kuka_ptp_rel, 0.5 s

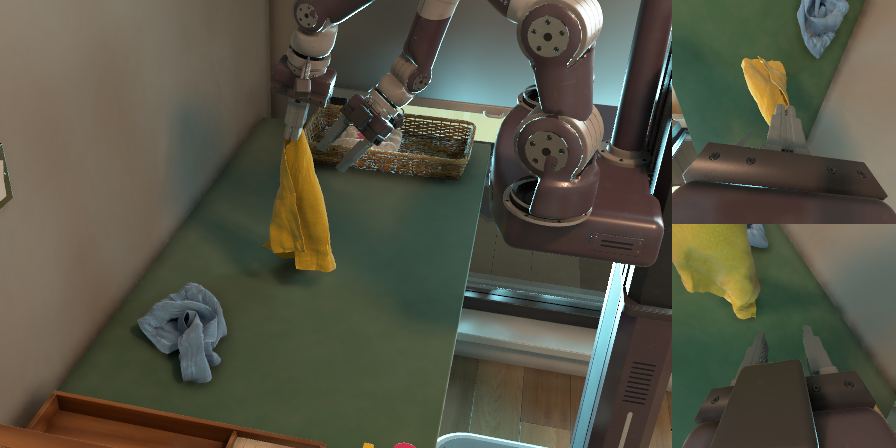R joints 6 1 76 87 -50 -32 -21, 467 -142 977, 60 35 -72, 78 -45 43, 50. L joints -17 9 36 81 0 41 -73, 491 61 1121, 21 -6 -98, 98 0 21, 2. Torso joints 804. Base. Camera 127 1312 1744, 19 -83 -53, -97 -24 2

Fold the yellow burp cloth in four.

R: PTP_REL {A1 7.70, A2 16.87, A3 -15.81, A4 0.38, A5 -31.46, A6 -14.30, A7 23.93}
L: PTP_REL {A1 0.12, A2 -0.21, A3 -0.03, A4 0.14, A5 0.04, A6 0.07, A7 -0.15}
L: GRIP(0.0)
